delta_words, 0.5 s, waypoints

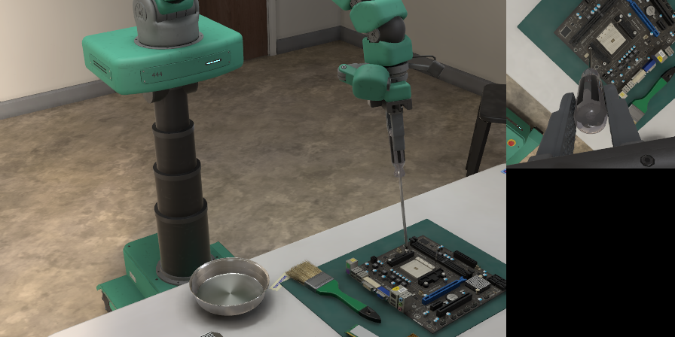R 252 602 1238, 12 98 -16, 5 -17 -98, 27. Camera 846, -2 46 89, 100 4 0

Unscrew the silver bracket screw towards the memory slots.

R near 1 tipaway 0 close 27
